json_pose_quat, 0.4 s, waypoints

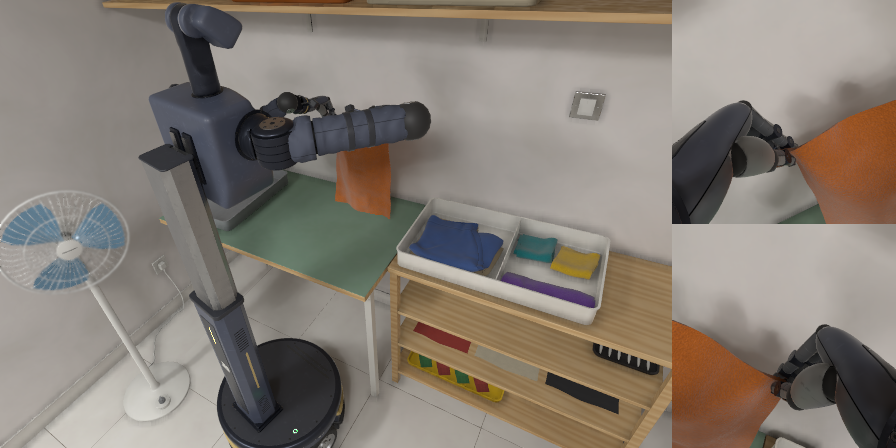R 651 -82 1215, 36 34 -87, 88 20 44, 0, tips 15 37 125, 18 50 125, 4 49 127, -13 47 122, -27 49 110. L 611 133 1215, 46 -15 -88, -89 -14 -44, 0, tips 15 -43 126, 25 -53 126, 3 -49 127, -13 -47 122, -28 -49 110. Base. Camera -480 -988 1880, 55 58 -60, 68 -73 -9
{"right": {"position": [0.651, -0.082, 1.215], "rotation": [0.045, 0.582, 0.772, 0.251], "gripper": 0.000, "thumb": [0.015, 0.037, 0.125], "index": [0.018, 0.050, 0.125], "middle": [0.004, 0.049, 0.127], "ring": [-0.013, 0.047, 0.122], "little": [-0.027, 0.049, 0.110]}, "left": {"position": [0.611, 0.133, 1.215], "rotation": [0.100, -0.719, 0.649, -0.228], "gripper": 0.000, "thumb": [0.015, -0.043, 0.126], "index": [0.025, -0.053, 0.126], "middle": [0.003, -0.049, 0.127], "ring": [-0.013, -0.047, 0.122], "little": [-0.028, -0.049, 0.110]}, "base": [0.000, 0.000, 0.000]}

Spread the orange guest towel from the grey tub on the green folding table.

{"right": {"gripper": 0.001, "thumb": [0.017, 0.060, 0.116], "index": [0.019, 0.037, 0.121], "middle": [0.005, 0.041, 0.123], "ring": [-0.013, 0.048, 0.122]}, "left": {"position": [0.610, 0.133, 1.215], "thumb": [0.017, -0.068, 0.116], "index": [0.020, -0.037, 0.120], "middle": [0.005, -0.041, 0.122], "ring": [-0.013, -0.048, 0.122]}}
